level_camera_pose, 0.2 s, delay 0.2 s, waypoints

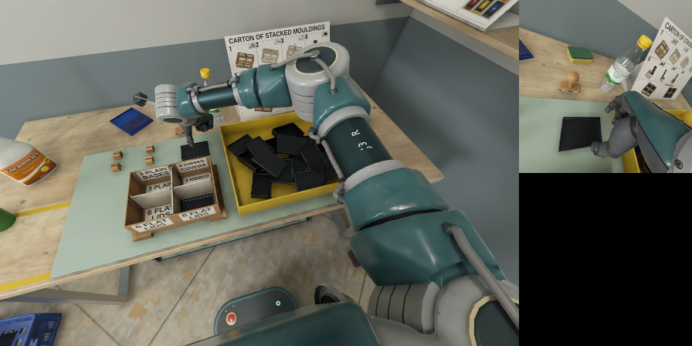R -211 487 488, -12 99 -2, 24 5 97, 42, tips 15 8 125, 15 86 126, 6 44 74, -10 40 66, -21 39 60. Base. Camera 576, 0 83 56, 100 0 0
R447622372488599498524505597042t500500500i500500500m500500500r500500500l500500500 B500500500

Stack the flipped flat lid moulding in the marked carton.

R442622370501600501572498569033t500503500i500497500m501500500r501500500l500501500
